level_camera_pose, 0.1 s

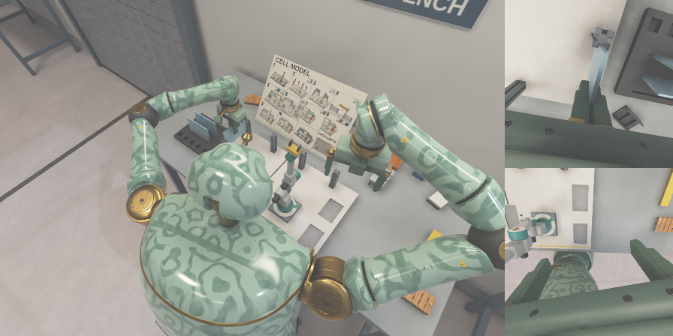R 210 592 373, -1 100 0, 90 0 -43, 110. L -127 803 752, -1 100 -1, -76 0 64, 3. Base. Camera 909, -6 82 57, 100 7 0
R552648343499600500590500457110 L468701438499600499424500564003 B500500500

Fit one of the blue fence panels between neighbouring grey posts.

L468711438499600500424500564000
